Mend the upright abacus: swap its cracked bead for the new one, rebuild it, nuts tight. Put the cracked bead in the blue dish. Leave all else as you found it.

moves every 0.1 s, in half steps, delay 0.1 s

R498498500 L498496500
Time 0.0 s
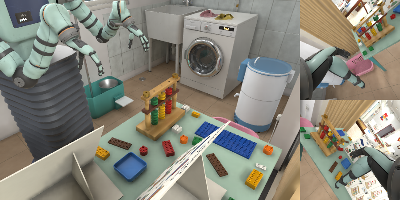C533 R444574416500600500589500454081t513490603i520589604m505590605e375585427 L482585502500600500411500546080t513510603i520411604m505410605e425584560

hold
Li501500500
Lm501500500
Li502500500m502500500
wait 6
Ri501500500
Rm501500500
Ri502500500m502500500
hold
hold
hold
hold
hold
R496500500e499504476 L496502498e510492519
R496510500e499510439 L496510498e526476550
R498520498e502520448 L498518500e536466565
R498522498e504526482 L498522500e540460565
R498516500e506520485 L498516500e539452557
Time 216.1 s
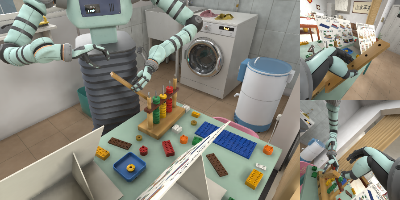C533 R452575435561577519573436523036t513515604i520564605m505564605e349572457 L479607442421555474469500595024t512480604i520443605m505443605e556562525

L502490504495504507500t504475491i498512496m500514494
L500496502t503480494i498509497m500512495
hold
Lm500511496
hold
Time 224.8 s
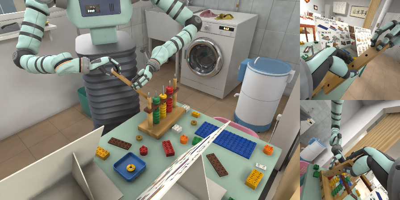C533 R463589439561576519573436523006t513528604i523547605m501547604e360580461 L479605443418551475472502596024t513480604i519443605m506443605e556563529

Lt500501500i500499500m500499500
Lt500501500i500498500m500498500
Rt503529486i494486493 Lt500502500i500497500m500497500
Lt500505500i500494500m500493500
Lt500507500i500492501m500492500
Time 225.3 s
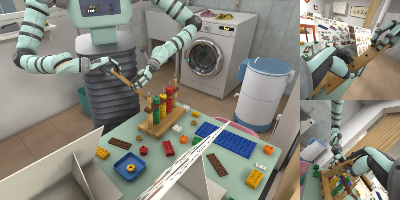C533 R463589439561577519573436523006t513528604i519547605m501546604e359580461 L479605443418551475472502596031t512483605i519439605m505440606e556563529

Li500494500
Lt500503500
Rt501527487i501482492
hold
hold
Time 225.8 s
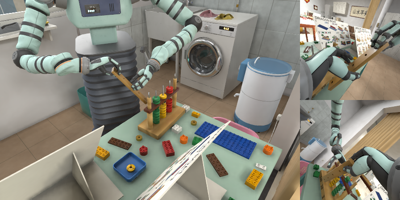C533 R463589439561577519573436523005t515530604i513549605m501545604e359580460 L479605443418551475472502596044t512489605i520432605m505433606e556563529

Rt498526487
hold
hold
hold
Rt496526487 L498498502
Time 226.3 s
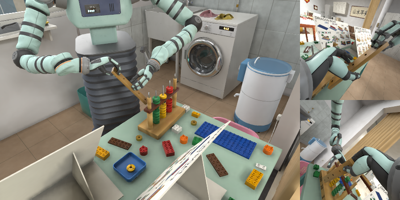C533 R463589439561577519573436523004t515530604i513549605m501545604e359580460 L479605443418551475472502596044t512489605i520432605m505433606e556563529

hold
L498496502
L498496502
Rt496526487i503481491
hold
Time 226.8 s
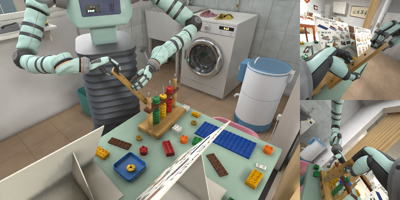C533 R463589439561577519573436523005t514530604i514549605m501545604e359580460 L479605443418551475472502596044t512489605i520432605m505433606e555563529

L502496502
Rt497526487i499484492m503486492 L515486508
Ri498486493 L531476512
L539472513
Rt506526488i500489495m499485492 L541468513
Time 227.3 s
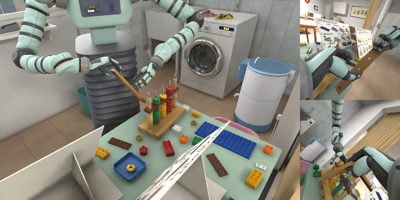C533 R463589439561577519573436523003t500530602i516543603m507549605e359580460 L485601445418551475472502596044t512489605i520432605m505433606e559558532

Rt512525490 L537466511503502490500e531436494
R498496502 L529466508505504478500e534416472
R488492499500502504500t517523491i500495498m496484491 L528464503506504470500
R478488495499504510500 L528460501508504465500
R469486492498506514500t518523491m496482490e473482491 L528456503511506463500
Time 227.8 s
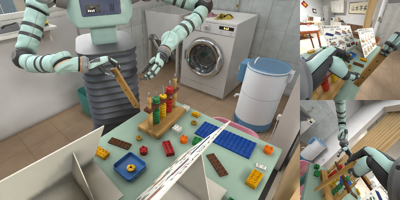C533 R461588438559579518576439522000t500532601i517541602m509549606e357578459 L495592446430568479475504597044t512490605i520432605m505433606e567536526

R461482491500508516500 L530456504509506463500
R459480493500510516500t519524490m496481489 L530458506509504463500
R461482493500508518500t517526488i499490495m499481489 L528458505511504463500
R461482491500508518500 L528458503511506463500
R461482489500508518500i499485493m499485491 L528458503509506463500
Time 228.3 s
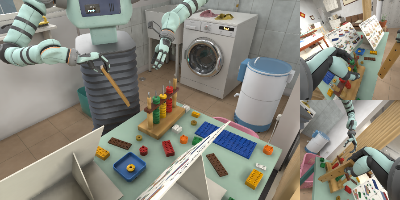C533 R450584435546588513587452515006t512529604i517548605m505547605e347569456 L504582448457589488480503598044t512490605i520432605m505433606e568512521

R459482489500508518500 L528458503509506463500
R459482491500508518500 L526460503509506463500
R461482491500508518500t504528486 L526460501509506463500
R461482491500510518500 L524460503509504463500
R461482491500510518500 L520468502508504471500e488466484
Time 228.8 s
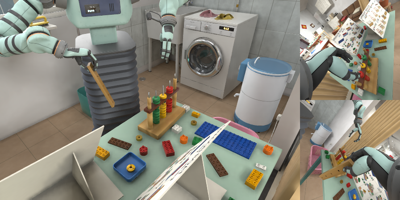C533 R440580432532594510594467508006t513528604i521547605m508546605e340560453 L512573448487599496485502599044t512490605i520432605m505433606e566502520

R461480491500508518500 L514478502507504479500
R461482489500508518500 L506486501
R463482491500508518500
R463482491498508518500t507529486i495486493
R465484492498508518500
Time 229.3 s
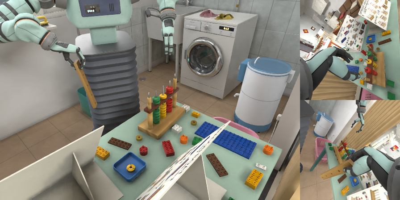C533 R428576429516598507599484500006t512528604i521547605m508547605e332548451 L515569448499600500487500599044t512490605i520432605m505433606e565497518

R470486494500506514500
R480488496501504510500 L500498502
R490492499
hold
Rt502529486i501484493m498489493
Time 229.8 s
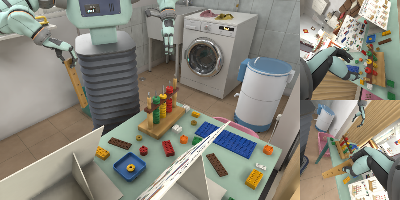C533 R422574427507600507600493495006t516528604i516547605m506545604e329541450 L515569448499600500487500599044t512490605i520432605m505433606e565497518

R500498502
hold
Ri502483492m500491494
hold
Rt500528486 B498504495
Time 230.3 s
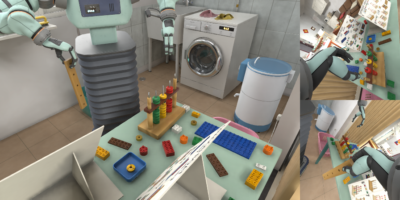C533 R422574427507600507600493496005t516528604i515547605m506545603e329541450 L515569448499600500487500599044t512490605i520432605m505433606e565497518

Rm498489494 B494513486
B489522477
B485530468
B482538460
B479544453
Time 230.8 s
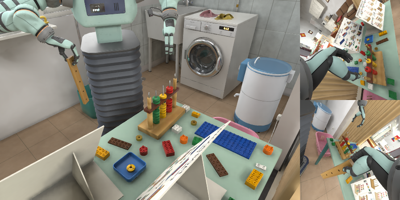C533 R422574436508600506599493487006t514528604i516547605m507545604e332541464 L517569450500600500496500600044t512490605i520432605m505433606e571497516

B477550446
B476555442
B474558438
Rt501529486m497488493 B473560436
B473561436
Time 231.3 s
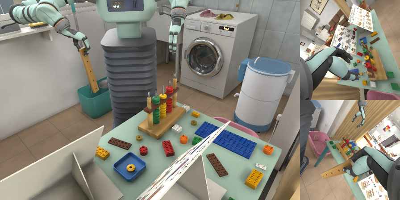C533 R428574462509600504594493466006t514528604i516547605m507545604e345541507 L523569454500600500518500598044t512490605i520432605m505433606e589497507

B473559438
Ri500487493m496487492 B474557440
L500498500 B476553444
B479547449
Ri501486493m498488493 B481541456
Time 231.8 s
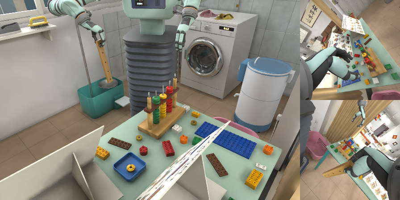C533 R441574486509600502583493445006t510527604i515545604m506545603e370541550 L532569457499600500540500592044t512490605i520432605m505433606e608497492

B484534464
Ri500488494m499489494 B488526473
Rt506530486i497496499m502492497 B492517482
B496508491
Rt506530486i498491496m502491495
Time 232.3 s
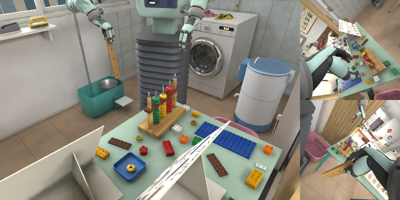C533 R449574496509600501577494436006t511530603i521548606m503548606e388541571 L536569457499600500550500587044t512490605i520432605m505433606e616497482

Rt505526488i497486494m501486492
Rt504524488m500484490
Ri496487494m499483490
Rt505525488m498482489
hold
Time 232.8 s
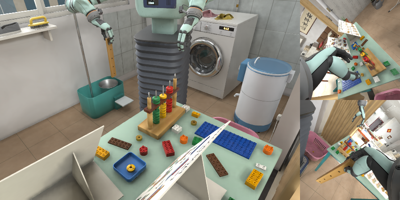C533 R447574496510600501577493436006t511530603i522547605m506549605e388541571 L534569457500600500550500587044t512490605i520432605m505433606e616497483

Rm499484491
Rm500486493
hold
hold
Rt505527487i496486494m503490495
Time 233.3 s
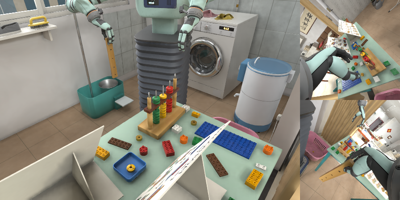C533 R447574496510600501577493436006t512529604i521548605m501547604e388541571 L534569457500600500550500587044t512490605i520432605m505433606e616497483

hold
hold
Ri498484493m500487493
hold
L507508491t500505500i500494501m500494500
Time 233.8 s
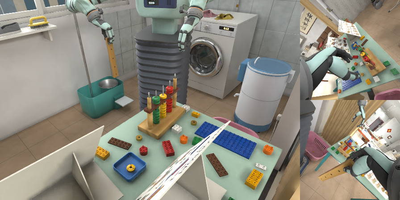C533 R448574496509600501577493436006t513529604i522548605m503548605e388541571 L535569457499600500550500587044t512490605i520432605m505433606e616497483

Ri494490496m502488494 L515522476502502498500t500511500i500489501m500489500
L523538460502504498500t500516500i500485500m500484500
L531550445502506498500t500517498i500487499m500483499
Ri496486494m499486492 L536556438504506497500i500490498
L536558438504506497500i500494499
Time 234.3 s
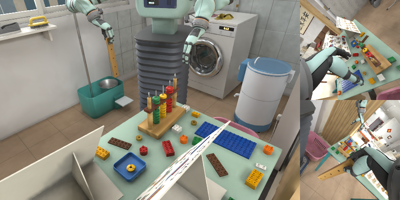C533 R448574496509600501577493436006t513529604i520548605m506548605e388541571 L540579446501600503553497585080t512507604i520415605m505414606e617501482

Ri496485493m497485491 L536558440502506498500m500498500
Ri496487494m496484490 L536558438502506498500
L534558438502506496500
Ri498485493m497485492 L534558438502506496500e467522474
Rm500488494 L536558438502506496500
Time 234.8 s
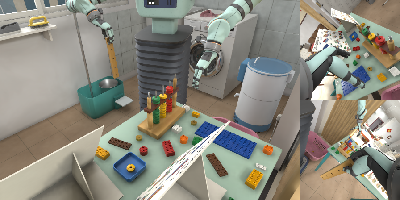C533 R448574496509600501577493436006t514529604i520548605m504546604e387541571 L550597429505600507558491581080t512511603i520411604m505410605e613508478

L534556438502504498500
L534558438502504498500
Rt502527487i498484492m498487492 L534556436502506496500
L529548445
Rt501527487i499483491m499488493 L523536460500504498500
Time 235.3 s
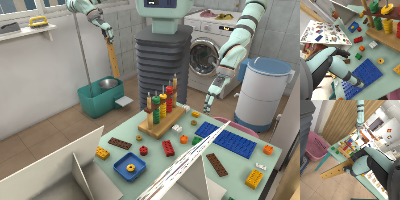C533 R448574496509600501577493436005t515529604i515548605m503545604e388541571 L559613411508599511562487578080t512511603i520411604m505410605e604519472

Ri502480490m503495498 L515520478
Rt499527487i500481491m503497499 L505506493
Ri496487495m502493497
Rm500488494
Ri498486494m500487493
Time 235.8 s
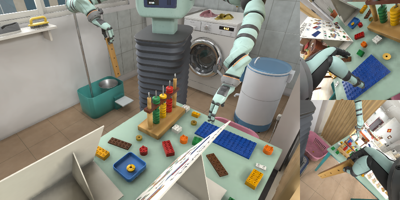C533 R448574496509600501577493436006t513529604i519548605m504548605e388541571 L562617406509599511563486577080t512511603i520411604m505410605e602529472

R500504502i498485493e497500496 L500504504e504520502
R500518502e493502495 L500520504502500500500e515554508
R502534502i496488494m499486492e489512493 L500538502e521580511
R502544500e489522491 L502546500e519586510
R500546500i497487493e491526491 L502546500e517582510
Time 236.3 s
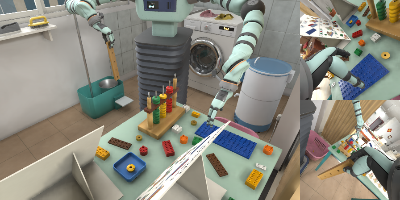C533 R448582496509600501577494436006t513529604i520547605m505548605e386543570 L562626407509599512563485577080t512511603i520411604m505410605e606544474

R500540502e491524493 L500540502e515576508
R500530504e491522493 L500528502498500500500e517566508
R502512504e493508493 Le511548507
R502498504i498485494
hold
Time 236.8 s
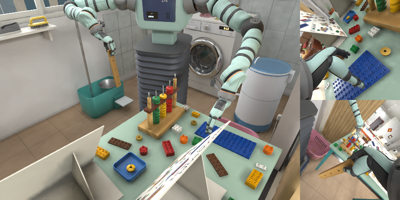C533 R448589496509600501577493436006t513529604i519547604m505547605e383546570 L562632406509599511563486577080t512511603i520411604m505410605e610558476

hold
Ri497487494
hold
L500500502
Ri496489495 L500516504
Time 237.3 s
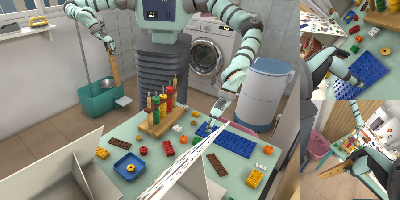C533 R448589496509600501577493436006t513528604i522546605m505548605e384546570 L562633406509599511563486577080t512511603i520411604m505410605e609558476

L500534504
L500538504498500502500
L500534504
L502526502
L502516504
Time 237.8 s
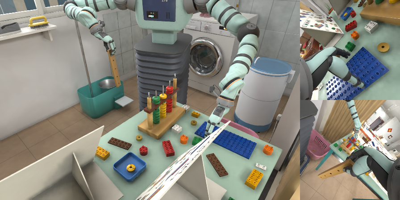C533 R448589496509600501577493436006t513528604i522546605m505548605e384546570 L562642407508599511563487577080t512511603i520411604m505410605e607563477

L503508506
L507502509500502500500
Rt503527487i495488494 L508498513500506500500
L508498513500510500500
L508498513500514500500
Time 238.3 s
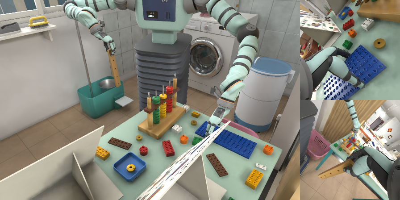C533 R448589496509600501577493436006t513529604i520547605m505548605e384547570 L563644408508599510565487575080t512511603i520411604m505410605e607564478

Ri498485493 L510498513500516498500
L510498513500514498500m500501500
L509498511500510500500
Rt502528487i494491496m499487493 L505498507500506500500
Lm500502500
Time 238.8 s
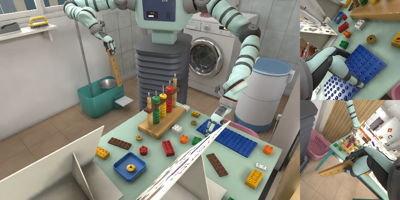C533 R448589496509600501577493436006t513527604i524545604m505547604e384547570 L566644411510599508574487566080t512511603i520411604m505410605e610565479

hold
Ri495489495 Lm500501501
hold
Rt504528487i496487494 Lm501501501
Ri497486493
